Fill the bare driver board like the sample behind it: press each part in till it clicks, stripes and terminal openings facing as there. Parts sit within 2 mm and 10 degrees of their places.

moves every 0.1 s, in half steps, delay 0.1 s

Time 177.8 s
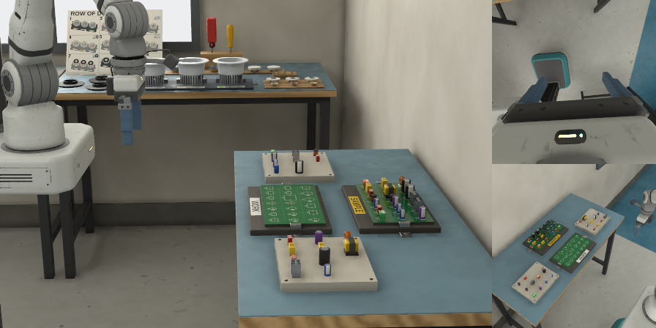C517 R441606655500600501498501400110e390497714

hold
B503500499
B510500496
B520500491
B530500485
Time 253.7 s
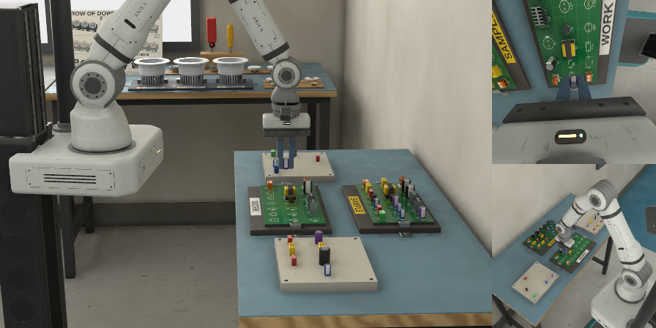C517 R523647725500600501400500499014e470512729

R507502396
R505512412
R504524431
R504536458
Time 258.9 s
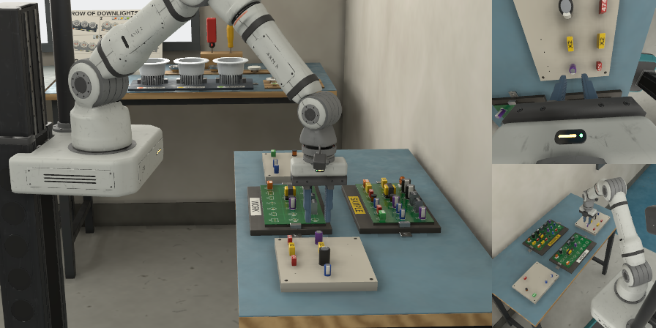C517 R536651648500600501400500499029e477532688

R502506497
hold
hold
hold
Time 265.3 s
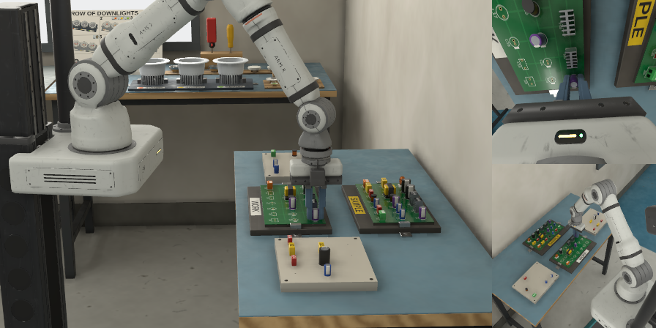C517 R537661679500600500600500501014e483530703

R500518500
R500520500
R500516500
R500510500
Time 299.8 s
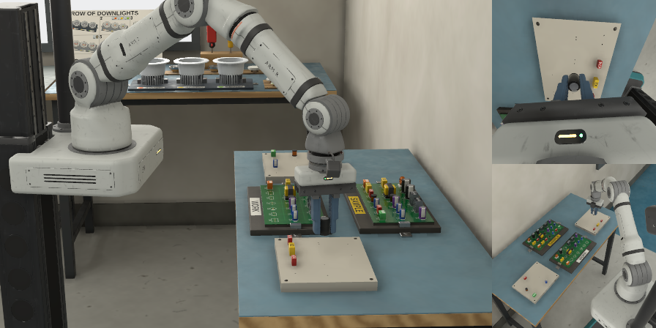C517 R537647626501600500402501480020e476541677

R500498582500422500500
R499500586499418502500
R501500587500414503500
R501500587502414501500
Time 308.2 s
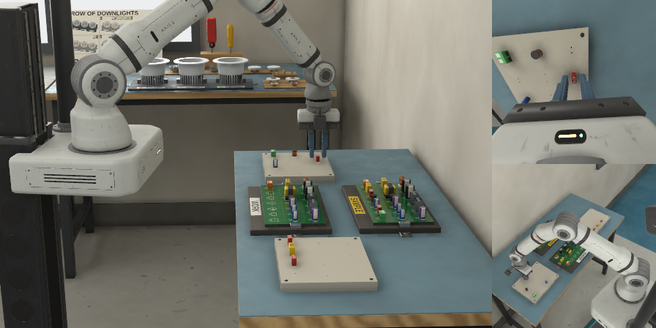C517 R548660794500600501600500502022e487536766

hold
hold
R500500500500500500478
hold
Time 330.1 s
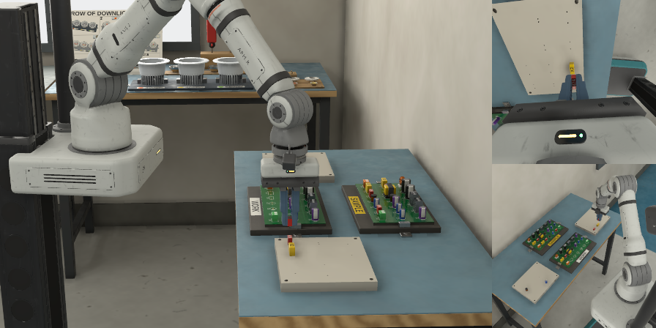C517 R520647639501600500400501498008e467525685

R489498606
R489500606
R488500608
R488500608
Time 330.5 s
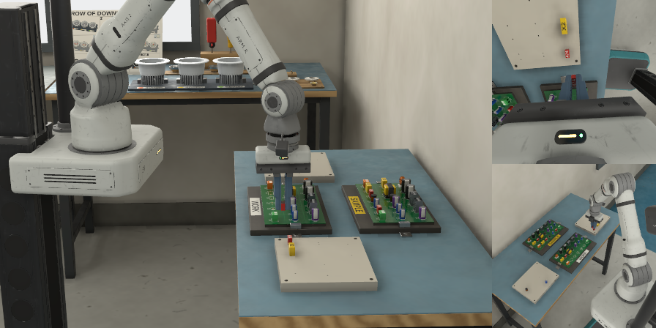C517 R518647659501600499400501498008e466519693

R489500603
R491502597
R491512583
R493524564
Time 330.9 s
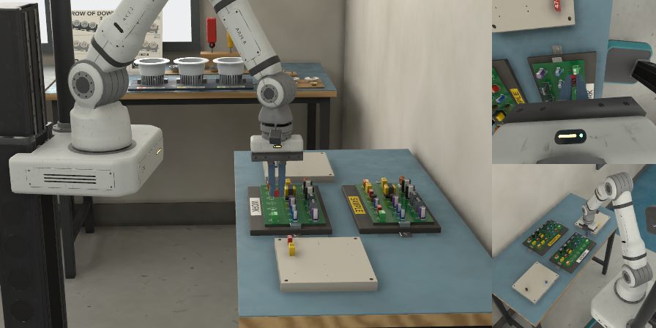C517 R515647682500600499400500498008e466513706

R496536539
R497542520
R499540509
R500532503
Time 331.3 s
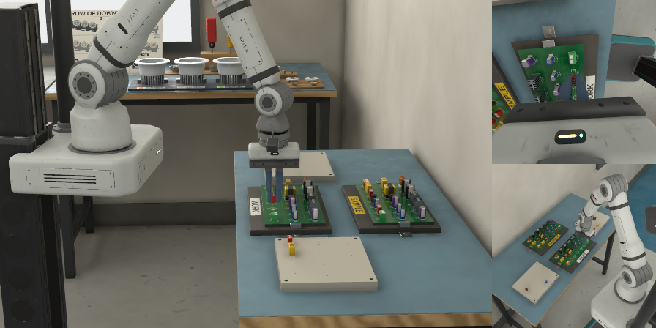C517 R514656688500600500400500498008e471517707

R500522500
R501512498
R500504500
hold
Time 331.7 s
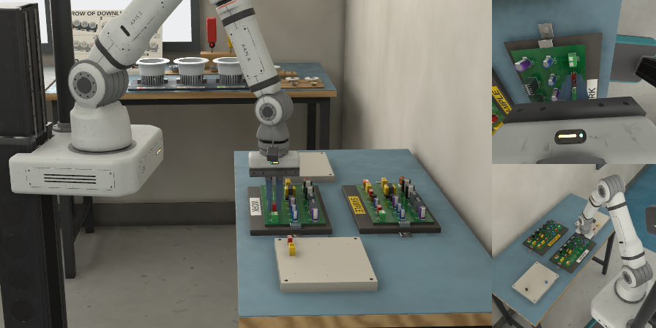C517 R514659688500600500400500498008e473519706

R500500500
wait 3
R499502502
R499506502
R499512502
R500514500
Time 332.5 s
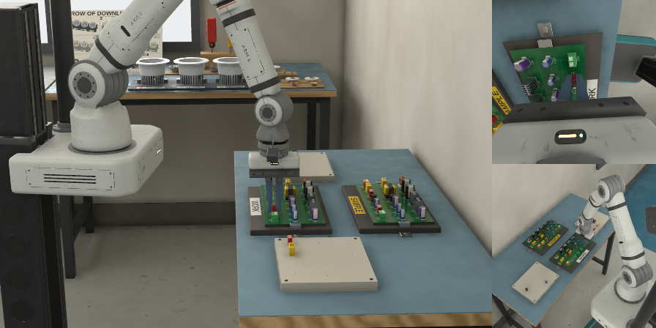C517 R514659688500600500400500498008e473519706

hold
hold
hold
R500508500
R500516500
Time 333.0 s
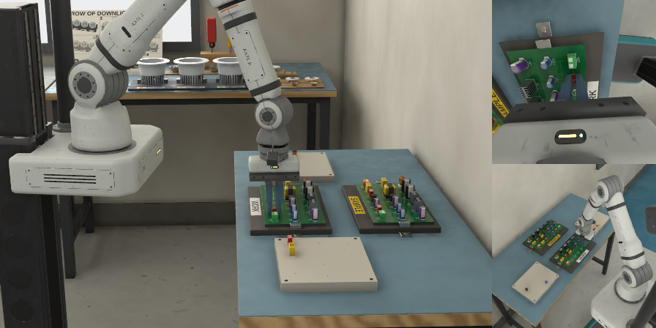C517 R514661688500600500400500498008e474520706

R500522500
R500524500
R500520500
R500514500
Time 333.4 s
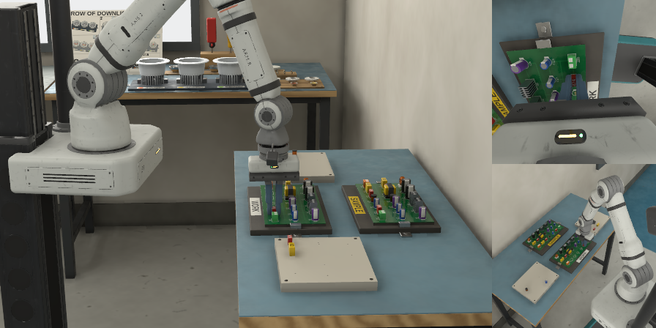C517 R514661688501600500400501498008e475520705

R500506500
R500500500
R500498500
hold
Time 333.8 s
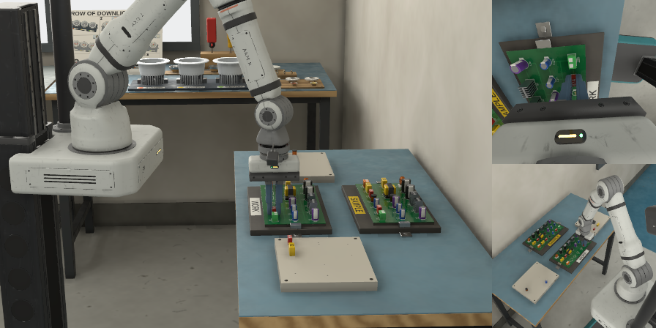C517 R514661688500600500400500498008e474520706

hold
R500498500500500500510
R500498500500500500507
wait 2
R498492499
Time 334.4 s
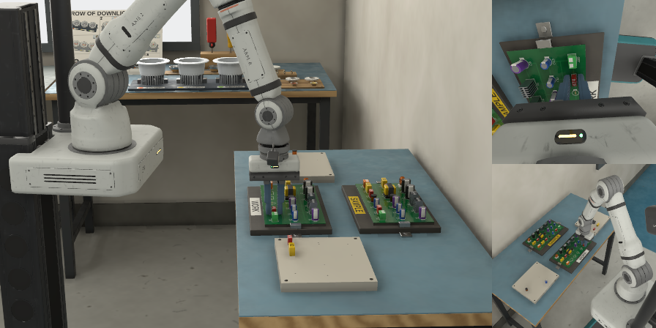C517 R514661688500600500400500498015e474520706

R498480499
R500464497
R501452496
R501450481
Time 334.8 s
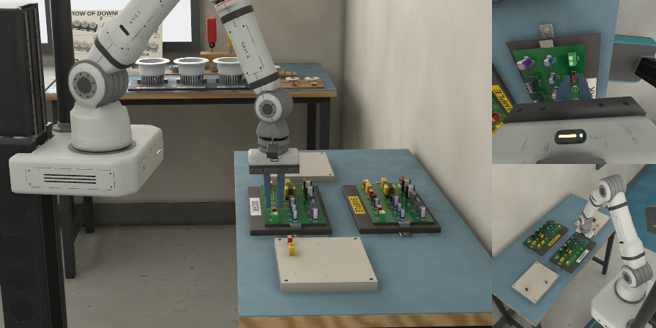C517 R514656688500600500400500498015e472518707

R504462464
R508478442500500500509
R510492423
R511498411
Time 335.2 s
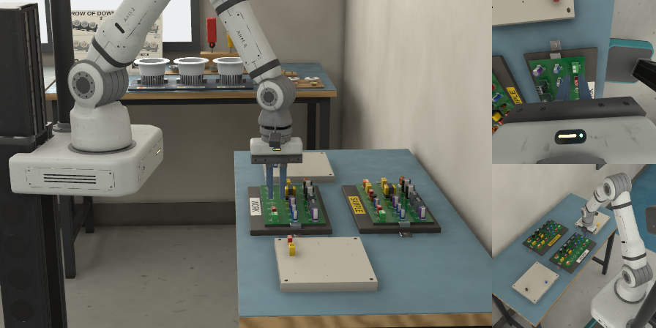C517 R516649676500600500400500498015e467515703

R510500405
R511500404
R512500402
R512500402
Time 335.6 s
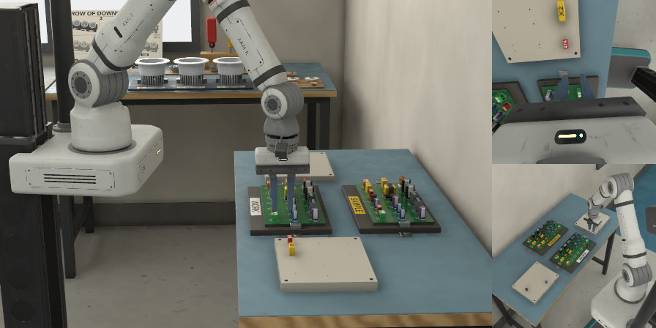C517 R518649659500600500400500498024e467519695

R511500404
R511504414
R509512427500502500500
R507518446
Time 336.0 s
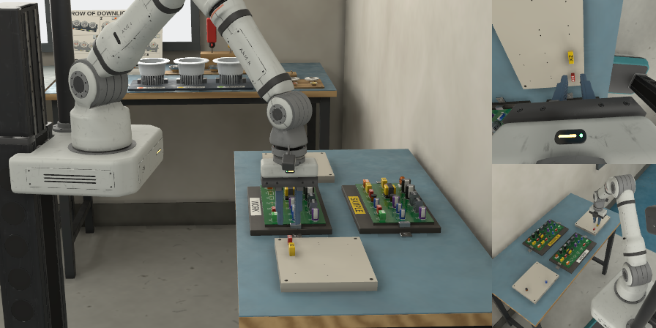C517 R521649640500600500400501498024e468526685

R504518468
R502514484
hold
R500504500
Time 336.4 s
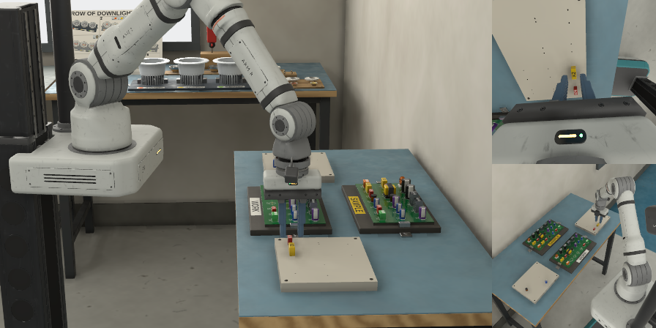C517 R522653633500600501400500499024e470532680

hold
hold
hold
R500512500
R500526500
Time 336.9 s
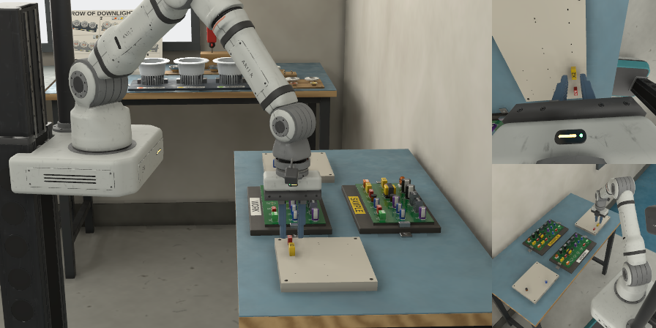C517 R522653633500600500400500499024e470532680

R500536500
R500536500
R500526500
R500516500
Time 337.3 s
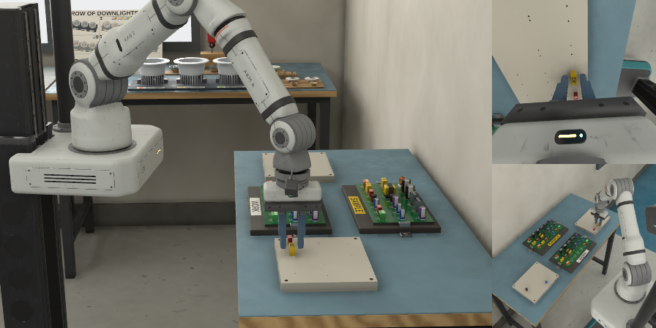C517 R522660633500600500400500499024e472536678

hold
hold
R500498500500500500476
hold
hold
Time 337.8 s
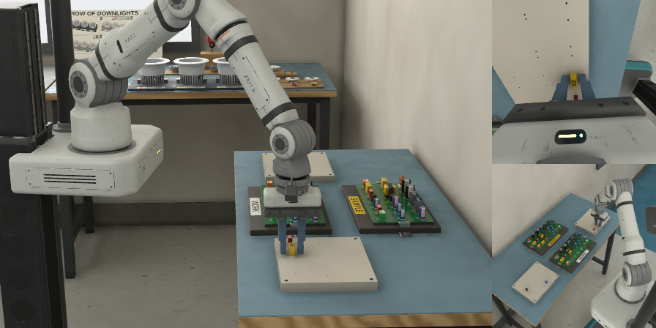C517 R522662633500600500400500499024e472537677

hold
hold
hold
hold
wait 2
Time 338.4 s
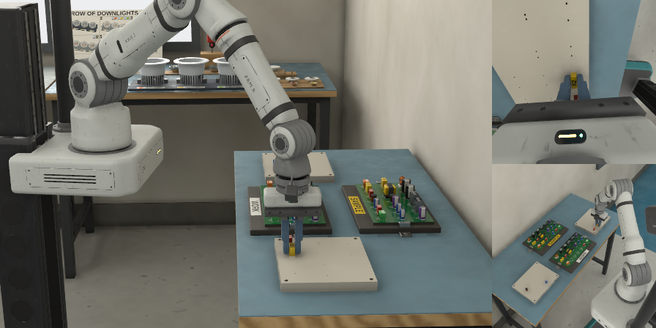C517 R522661633500600500400500499010e472537677

hold
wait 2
R500486500
R499470502
R499450504
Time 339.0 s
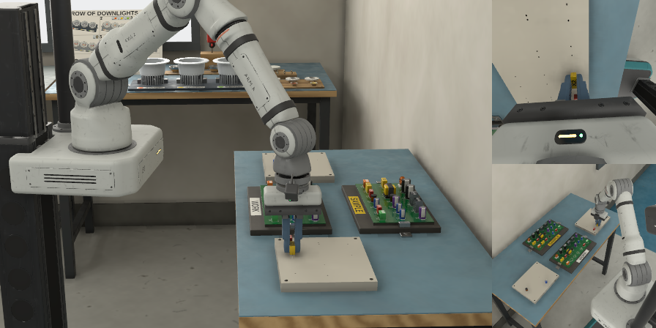C517 R522659633500600500400500499010e471535678

R499440509
R498442523
R497454545
R494472570
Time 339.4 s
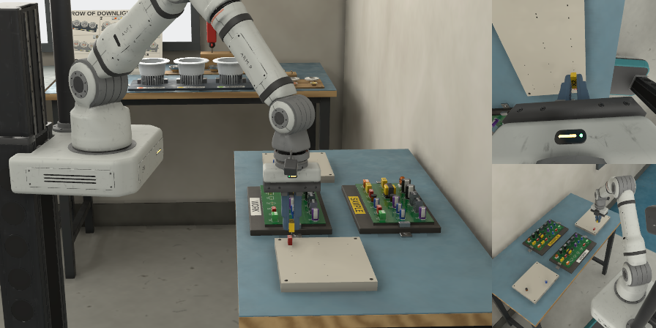C517 R521647638501600500400501499010e468527684

R492490588
R493498601
R492500606
R491500607
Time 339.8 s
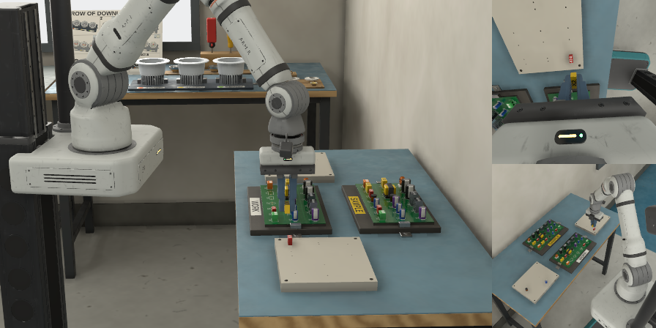C517 R520646659500600500400500499010e467519695

R490500609
R492500608
R492500608
R492498608
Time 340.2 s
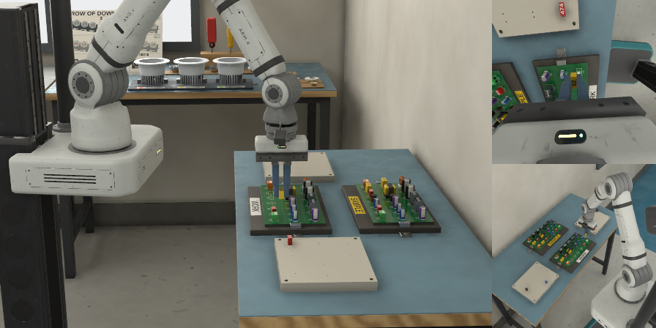C517 R518646681500600500400500499010e466514706

R490498609
R490500609
R491500607
R492500606
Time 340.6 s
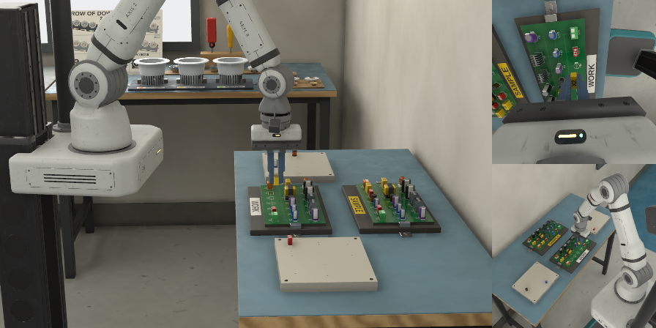C517 R516646701500600500400500499010e466511715

R491502600
R493512584
R494524565
R498536540
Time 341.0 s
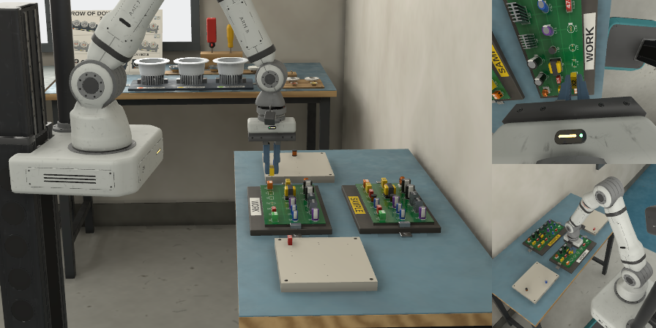C517 R514649722500600500400500499010e467510727

R499542522
R500540507
R502532501
R500520500
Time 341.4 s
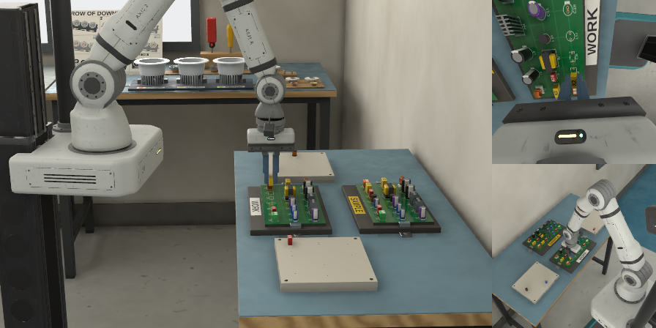C517 R514657725500600500400500499010e473514728

R500512500
hold
R500502500
hold
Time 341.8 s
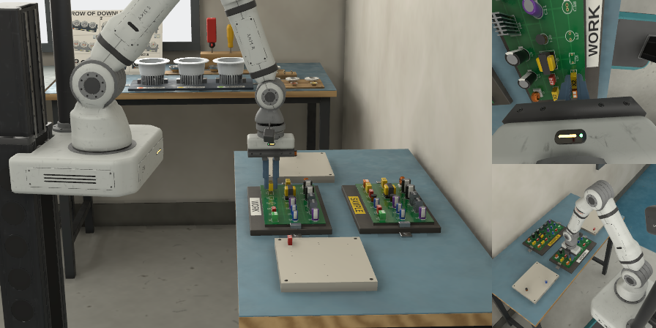C517 R514658725500600500400500499010e474515728

hold
R500502500
R498506499
R498510499
R500512500
R500510500
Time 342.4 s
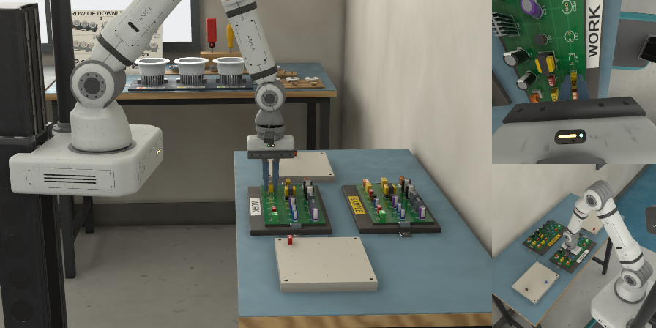C517 R513660725500600500400500499010e476516728

R500504500
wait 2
R500510500
R500516500
R500520500
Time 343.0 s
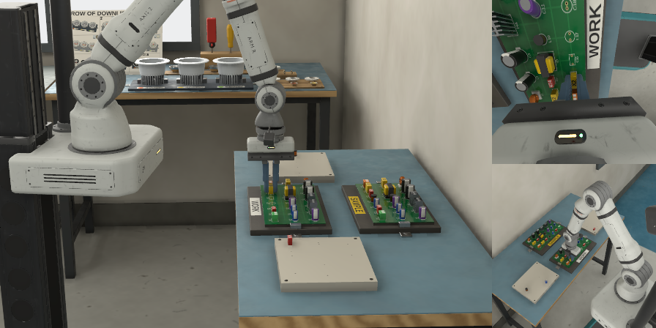C517 R514660725500600500400500499010e476517728

R500522500
R500516500
R500510500
R500502500
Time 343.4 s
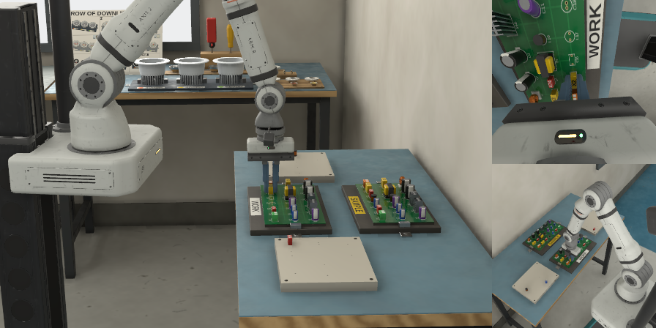C517 R514661725500600500400500499010e476517728

R500496500
R500494500
hold
hold
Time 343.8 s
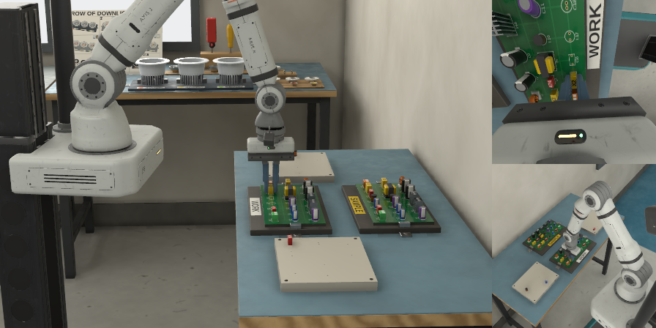C517 R514661725500600500400500499010e476517728

R500494500500498500510
R500494500500498500507
hold
hold
hold
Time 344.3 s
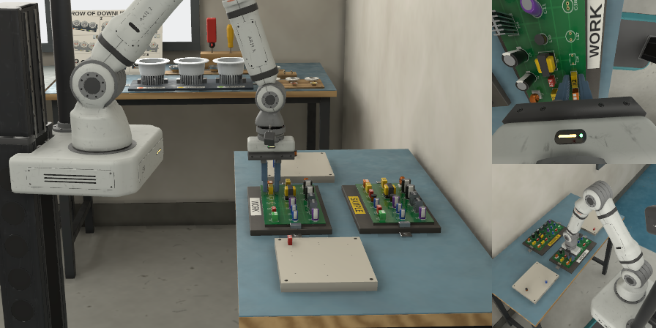C517 R514660725500600500400500498017e476516728

hold
R498494499
R498480499
R500466503
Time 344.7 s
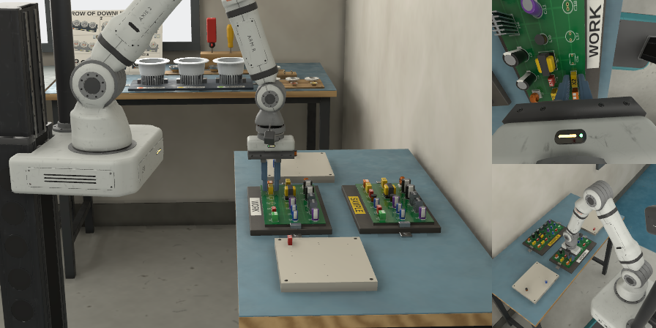C517 R514658725500600500400500498017e474515728

R500452507
R500454520
R502464538
R506480559500500500509
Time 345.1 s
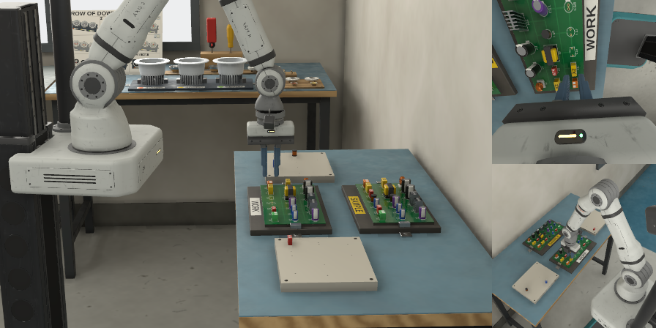C517 R514650728500600500400500498017e469511730

R509492579
R508498590
R509500596
R509500596
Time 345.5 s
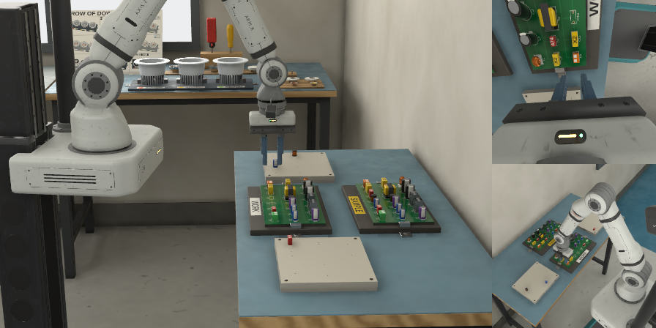C517 R515648745500600500400500498026e467510738

R509500596
R508500598
R509500596
R508504588
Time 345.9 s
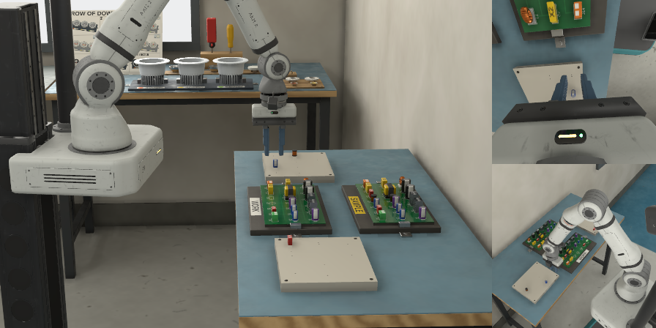C517 R517648767500600500400500498026e468512752

R506512574
R505516554
R504518532
R501514516
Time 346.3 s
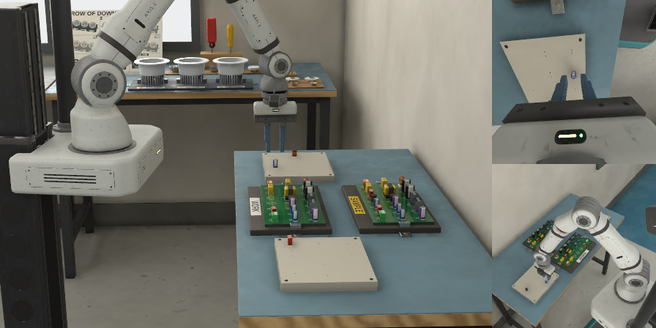C517 R518651779500600500400500498026e470515758

R499508504
R500504500
hold
R500500500
